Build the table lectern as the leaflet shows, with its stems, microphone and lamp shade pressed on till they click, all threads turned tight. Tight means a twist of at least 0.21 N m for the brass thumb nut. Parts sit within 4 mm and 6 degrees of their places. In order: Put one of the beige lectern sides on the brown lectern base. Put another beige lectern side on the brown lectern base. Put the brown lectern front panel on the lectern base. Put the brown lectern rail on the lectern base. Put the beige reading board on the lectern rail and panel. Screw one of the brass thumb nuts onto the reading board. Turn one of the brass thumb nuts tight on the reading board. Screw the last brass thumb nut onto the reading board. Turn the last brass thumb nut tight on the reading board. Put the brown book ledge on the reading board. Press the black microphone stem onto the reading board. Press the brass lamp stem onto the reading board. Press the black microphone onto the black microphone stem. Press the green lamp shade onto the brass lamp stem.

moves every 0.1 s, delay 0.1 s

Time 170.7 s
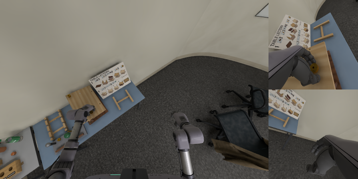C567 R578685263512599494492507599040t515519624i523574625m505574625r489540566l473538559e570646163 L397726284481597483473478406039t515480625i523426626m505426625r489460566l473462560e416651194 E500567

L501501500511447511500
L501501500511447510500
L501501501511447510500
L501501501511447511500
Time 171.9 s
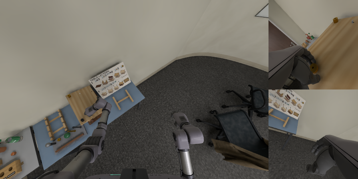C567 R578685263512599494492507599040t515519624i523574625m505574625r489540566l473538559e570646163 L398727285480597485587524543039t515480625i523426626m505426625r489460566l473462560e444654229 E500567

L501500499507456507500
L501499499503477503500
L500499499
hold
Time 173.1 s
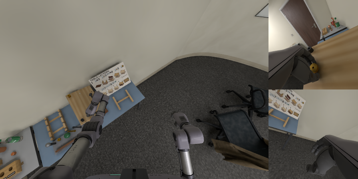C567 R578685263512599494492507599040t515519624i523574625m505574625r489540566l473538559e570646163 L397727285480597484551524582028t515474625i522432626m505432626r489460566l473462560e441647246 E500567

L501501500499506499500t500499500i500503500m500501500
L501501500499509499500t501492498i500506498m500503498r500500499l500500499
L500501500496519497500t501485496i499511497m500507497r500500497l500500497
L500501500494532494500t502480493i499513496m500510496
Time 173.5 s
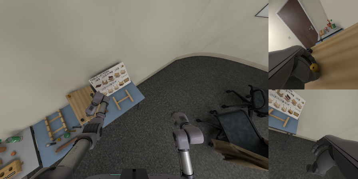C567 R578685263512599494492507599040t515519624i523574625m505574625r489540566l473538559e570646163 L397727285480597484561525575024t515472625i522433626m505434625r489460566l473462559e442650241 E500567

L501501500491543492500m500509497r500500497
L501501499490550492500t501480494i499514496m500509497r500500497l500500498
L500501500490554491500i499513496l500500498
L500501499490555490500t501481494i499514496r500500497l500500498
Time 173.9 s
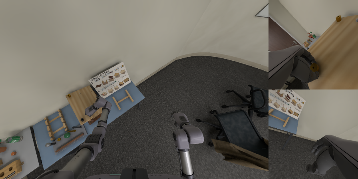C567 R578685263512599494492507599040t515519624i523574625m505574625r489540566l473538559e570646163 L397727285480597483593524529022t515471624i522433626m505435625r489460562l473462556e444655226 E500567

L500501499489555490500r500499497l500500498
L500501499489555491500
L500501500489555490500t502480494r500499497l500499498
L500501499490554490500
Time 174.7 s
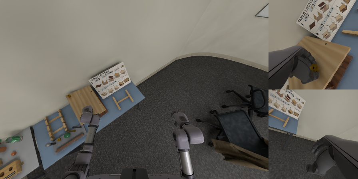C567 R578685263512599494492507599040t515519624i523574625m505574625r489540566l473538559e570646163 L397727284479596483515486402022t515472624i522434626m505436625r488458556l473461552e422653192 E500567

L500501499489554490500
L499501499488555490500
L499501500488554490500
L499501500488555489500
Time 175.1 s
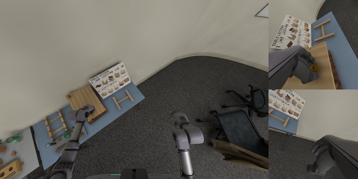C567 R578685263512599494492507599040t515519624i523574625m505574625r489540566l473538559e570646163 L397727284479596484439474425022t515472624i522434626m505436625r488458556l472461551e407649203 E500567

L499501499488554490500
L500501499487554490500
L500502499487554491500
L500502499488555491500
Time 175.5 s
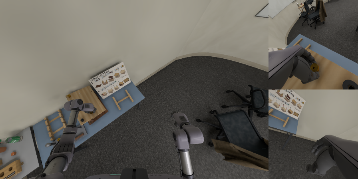C567 R578685263512599494492507599040t515519624i523574625m505574625r489540566l473538559e570646163 L397727285480597485402479496022t516472624i522434626m505436625r488458556l472461551e411647228 E500567

L500501499488554491500
L500501498488550492500
L501501498491534495500
hold
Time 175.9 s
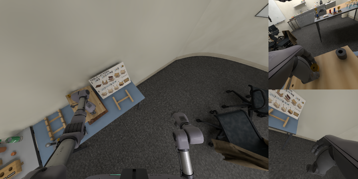C567 R578685263512599494492507599040t515519624i523574625m505574625r489540566l473538559e570646163 L397727285481597485420493560022t516472624i522434626m505437625r488458556l472461551e421642248 E500567

hold
Lt499479493m500506497r500499500l500499500
Lt499484495i499510497m500505498
L500500499500498500500t500495499i500503500m500502500r500500499
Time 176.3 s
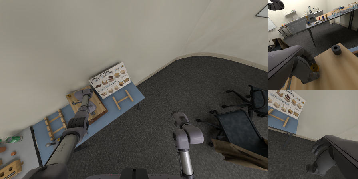C567 R578685263512599494492507599040t515519624i523574625m505574625r489540566l473538559e570646163 L397727285480597484428497569022t516472624i522434626m505436625r488457556l472461551e423641252 E500567

L499500500501495501500t501500500i500499500m500501500r500501500l500501500
L499500500501493501500t501501500m500499500
L499501499501492501500t501501500i500499500
L500501499502488502500t501501500i500499500
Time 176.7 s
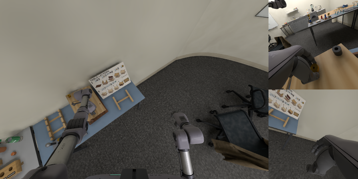C567 R578685263512599494492507599040t515519624i523574625m505574625r489540566l473538559e570646163 L397727285480597484423495564026t515474625i522433626m505435625r488458556l472461551e421641250 E500567

L499501499504481504500t501503500i500497500m500498500
L499501498506471505500t501507500i501493500m500493500r500501503l500501502
L499501498508462506500t501508500i501492500m500492500r500501505l500501504
L499501498510453508500t500507500i501492500r500502507l500501506
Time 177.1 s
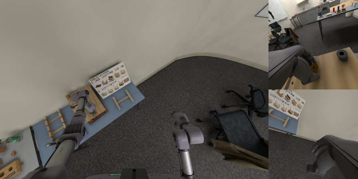C567 R578685263512599494492507599040t515519624i523574625m505574625r489540566l473538559e570646163 L397727285480597484407486535034t516478625i523429626m505430625r488459557l473462552e415646236 E500567

L500501499511446509500t500503500i501494499r500501506l500500506
L500501498512442509500t499499500r500501505l500500504
L501501499513440509500r500500503l500500503
L501501498513441510500i500502501
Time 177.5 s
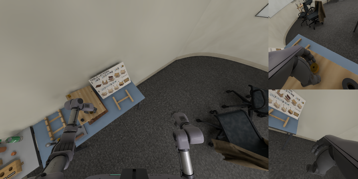C567 R578685263512599494492507599040t515519624i523574625m505574625r489540566l473538559e570646163 L397727285479596483409474467043t516482625i523423625m505427625r489460564l473462558e407648216 E500567

L501501499513441510500t500497499i500500501
L501501499513443510500t501489498i500504500m500504499r500500499l500500499
L500501499513445510500t501482496i500507499m500508498r500500497l500500497
L501501500512445510500t501484497m500508498
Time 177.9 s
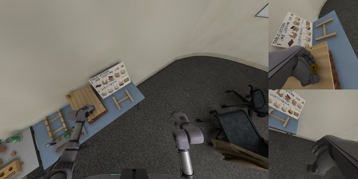C567 R578685263512599494492507599040t515519624i523574625m505574625r489540566l473538559e570646163 L397727284480597483480479404034t515475623i523425625m505428625r489460565l473462559e417652193 E500567

L501501500512445510500t500508501i500500501m500496501r500500502l500500501
L502501502512443511500t501512502r500500503
L502501502512443511500t501514502m500492502
L501502501512441511500t500505501i500496501m500498501
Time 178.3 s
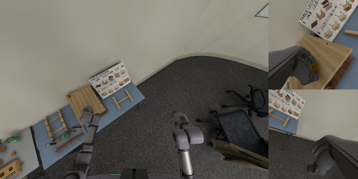C567 R578685263512599494492507599040t515519624i523574625m505574625r489540566l473538559e570646163 L397727284481597483549494413033t515476624i523429625m505428625r489460565l473462559e431656194 E500567

L500501500512441511500t500499500i500497500
L500501500511440511500i500497500m500501500
L500501500511442511500
L500501500511442511500
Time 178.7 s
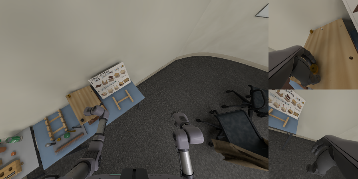C567 R578685263512599494492507599040t515519624i523574625m505574625r489540566l473538559e570646163 L397727285481597485598518493040t515480624i523426625m505426625r489460566l473462559e444657217 E500567

L500501499510442510500
L500501499511441509500
L499500499510443509500
L500500498506461506500
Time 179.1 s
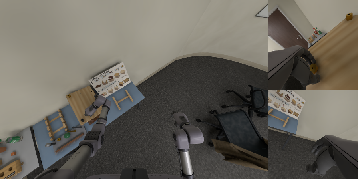C567 R578685263512599494492507599040t515519624i523574625m505574625r489540566l473538559e570646163 L397727285480597485573525563039t515480624i523426625m505426625r489460566l473462559e443652237 E500567

L500500498502482503500i500499500
Li500501500
hold
Lm500501500
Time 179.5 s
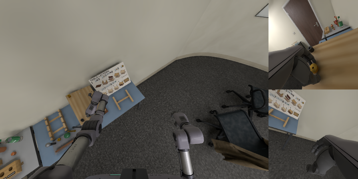C567 R578685263512599494492507599040t515519624i523574625m505574625r489540566l473538559e570646163 L397727285479597484545524586040t515480624i523425625m505426625r489460566l473462559e440646248 E500567

L500501500500502499500t500495500i500504500m500504500
L500501500499503499500i499506500m500505500
L501501499499504499500t500495500m500505500
L501501500499505499500t500495500i499506500m500505500
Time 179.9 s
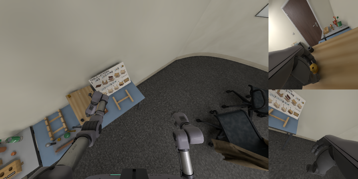C567 R578685263512599494492507599040t515519624i523574625m505574625r489540566l473538559e570646163 L397727285480597484547524585034t515478624i523428626m505429625r489460566l473462559e440646248 E500567

L500501499499505499500i499506500m500505500
L500501500499505499500t500496500i499506500m500505500
L500501500499506499500t500495500i499507500m500499500
L501502500499507499500t500494499i500504499m500503499r500500499
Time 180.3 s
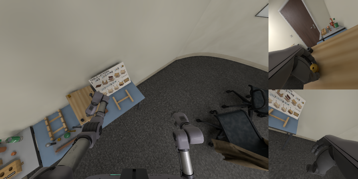C567 R578685263512599494492507599040t515519624i523574625m505574625r489540566l473538559e570646163 L397727285480597483554525580025t515474625i522433626m505434626r489460566l473462559e441648245 E500567

L501502500497517497500t501487496i499507497m500506497r500500497l500500498
L501502500494530494500t501480494i499511496m500511496
L501502499492542492500r500500497l500500497
L500501500490550491500i499512497m500511496r500500497
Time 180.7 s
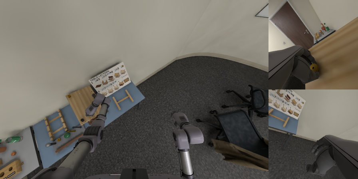C567 R578685263512599494492507599040t515519624i523574625m505574625r489540566l473538559e570646163 L397727285480597483572526564023t516471624i522434625m505434625r489460564l473462558e443651238 E500567

L500502499489554491500l500500498
L500502499490554491500t501481494r500500497l500500498
L500502499490554491500
L500502499489556490500m500509497r500499497l500499498
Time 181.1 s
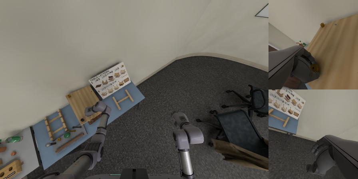C567 R578685263512599494492507599040t515519624i523574625m505574625r489540566l473538559e570646163 L397727285480597483597517483022t516472624i522435625m505435625r489460560l473462555e442658209 E500567

L500502499489555490500
L499502498489555490500t500480494i499510497r500499498l500499498
L499502498489555491500
L499502498489555491500r500499498l500499498
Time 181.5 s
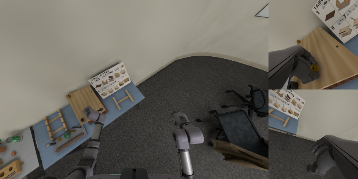C567 R578685263512599494492507599040t515519624i523574625m505574625r489540566l473538559e570646163 L397727284480597483564500424022t516472624i522435625m505436625r488459558l473461553e435657197 E500567

L499501499489555490500
L498501499489555490500
L498502499489555490500
L499502499489555490500
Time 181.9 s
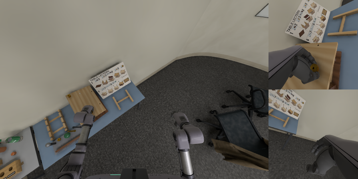C567 R578685263512599494492507599040t515519624i523574625m505574625r489540566l473538559e570646163 L397727284479596483479479405022t516472624i522435625m505436625r488458556l472460551e413651195 E500567

L499502499489554490500
L499502499488555490500
L498502499488554490500
L499502499489555490500
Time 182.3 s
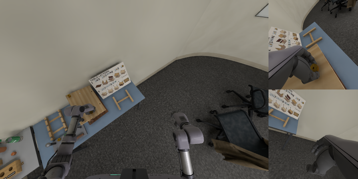C567 R578685263512599494492507599040t515519624i523574625m505574625r489540566l473538559e570646163 L397727284479596483422473444022t516472624i522435625m505436625r488458556l472460551e407648208 E500567

L499502500489555490500
L499502500488554491500
L500503500488554491500t498481493r500499500
L501502499488554491500
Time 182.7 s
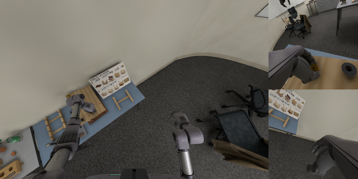C567 R578685263512599494492507599040t515519624i523574625m505574625r489540566l473538559e570646163 L397727285480597484406485531022t517471624i522434625m505436625r488458556l472460551e417645241 E500567

L501502499492538493500
L501502499496517497500
Lt497481494
hold
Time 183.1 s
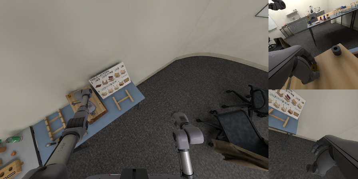C567 R578685263512599494492507599040t515519624i523574625m505574625r489540566l473538559e570646163 L397727285480597483427497568022t517471624i522434625m505436625r488457556l472460551e423640253 E500567

Lt497484496i499509498m500508497
L500501500501498500500t499493498i500504499m500503499
L500501501502496501500t501500500i500499500m500501500
L500502501502495501500t501501500m500499500
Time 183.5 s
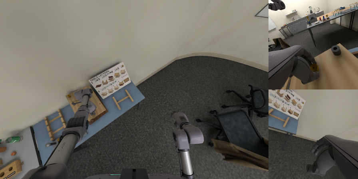C567 R578685263512599494492507599040t515519624i523574625m505574625r489540566l473538559e570646163 L397727284480597483426496567023t515472624i522434625m505435626r488457556l472460551e422641251 E500567

L501502501502494501500i500499500
L500502500503489502500t501501500i500499500m500499500
L500502500504482503500t501502500i500498500m500498500
L500502500505473505500t500506500i501494500m500493500r500501502l500501502
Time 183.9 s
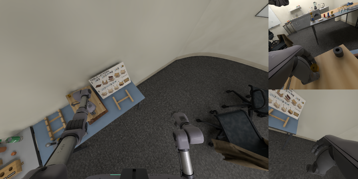C567 R578685263512599494492507599040t515519624i523574625m505574625r489540566l473538559e570646163 L397727285480597484420493559026t516474624i522433625m505434625r488457556l472460551e421642248 E500567

L499502499507465506500t500508500i501492500m500491500r500501505l500501504
L499502498510455508500t499509500i501492500m500491500r500501505l500501504
L499501498512447509500t499507500m500493500r500501505l500501505
L500502498513443509500t499502500r500501505l500501504
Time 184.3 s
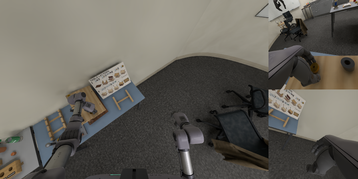C567 R578685263512599494492507599040t515519624i523574625m505574625r489540566l473538559e570646163 L397727285479596483402479501042t516482624i523425625m505425625r488458560l473461555e410647224 E500567

L500502499513442509500t499498500m500498500r500501504
L501502499513442510500t500497500m500500501r500501503l500500502
L501502499513442511500t500497500i500499500m500501500r500501502l500500501
L500502499513442510500m500502500
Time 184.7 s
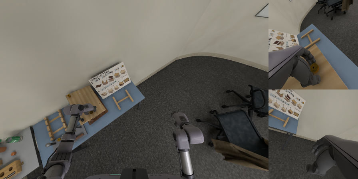C567 R578685263512599494492507599040t515519624i523574625m505574625r489540566l473538559e570646163 L397727285480596482439474425044t515481624i523424625m505422625r489460565l473462559e409649200 E500567

L499502499512444510500i500501500m500502500
L500502499512444511500t500501500i500498500m500499501
L501502499511446511500t500493499i500503500m500502500r500500499
L501502499511445511500t501486497i500506499m500506499r500500497l500500497
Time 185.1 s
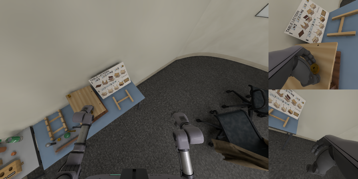C567 R578685263512599494492507599040t515519624i523574625m505574625r489540566l473538559e570646163 L397727285481597483507484402041t515480624i523424625m505424625r489460566l473462559e421653193 E500567

L500502499511443511500t501480496i499510499m500509498
L501502499512441511500i499508499m500508498r500500497
L501501501511442511500t501509502i500497502m500497502r500500502l500500503
L500501501511442511500t502513502i501494502r500500503
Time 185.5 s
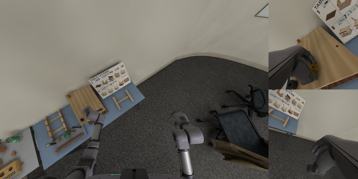C567 R578685263512599494492507599040t515519624i523574625m505574625r489540566l473538559e570646163 L397727284482597484585507448024t514470623i522431624m505431623r489460563l473462556e440658204 E500567

L499501501511442511500t502514502i501493502m500494502
L499502499511441511500t500506501i501492501
L499502499510441510500t500499500
L500502498510442510500
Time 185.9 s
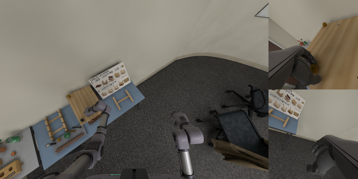C567 R578685263512599494492507599040t515519624i523574625m505574625r489540566l473538559e570646163 L397727285481597485595522521042t515483625i523428625m505426625r489460566l473462560e444656223 E500567

L499502497510442510500i500496501
L500501497508455507500
L500501497503479502500t500499500
Li500498500m500501500
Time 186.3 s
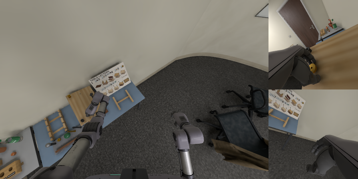C567 R578685264512599494492507599040t515519624i523574625m505574625r489540566l473538559e570646163 L397727285479597484547524585041t515480624i523424626m505425625r489460566l473462560e440646248 E500567

L501502498i500498500
Li500500499
L501502498500501500500t500496500i499506500m500504500
L502502496499503499500t500495500m500505500
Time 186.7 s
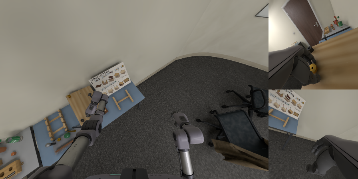C567 R578685263512599494492507599040t515519624i523574625m505574625r489540566l473538559e570646163 L397727285480597484545524586040t516480625i523424626m505426625r489460566l473462560e440646249 E500567

L503502496499505499500t499495500m500505500
L502502497499505499500t499495500i499506500m500505500
L501502498499505499500t499495500i499507499m500505500
L501502499499505498500t500495500i499508499m500505500
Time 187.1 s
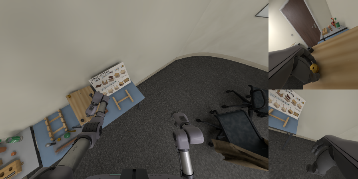C567 R578685263512599494492507599040t515519624i523574625m505574625r489540566l473538559e570646163 L398727284479597484551525582028t515474625i522431626m505433626r489460566l473462560e441648245 E500567

L501502499499505498500t500499500i499508499m500505500
L500502499498506499500t500496499i500504499m500502499l500500499
L501503499497515497500t500488497i499507498m500505498r500500498l500500498
L501503499494528495500t500480494i499509497m500507496r500500497l500500497
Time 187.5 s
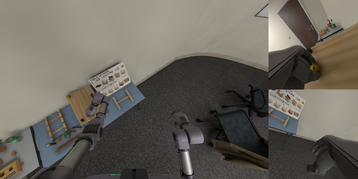C567 R578685264512599494492507599040t515519624i523574625m505574625r489540566l473538559e570646163 L398727284480597484562525574024t516473625i522433626m505435625r489460566l473462559e442650241 E500567

L501503499492540493500t500479493i499511496m500509496
L501503499490548492500i499512497r500500497l500500498
L501502498489553491500r500500497l500500498
L500502498489554490500t501481494l500500498
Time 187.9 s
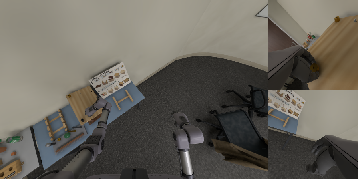C567 R578685263512599494492507599040t515519624i523574625m505574625r489540566l473538559e570646163 L398727284480597483593524527022t516471624i522433625m505436625r489460562l473462557e444655227 E500567

L500503498489555490500i499512497r500500497l500500498
L500503498489555490500
L501503498489554490500t500481494r500499497l500499498
L500503498489554490500
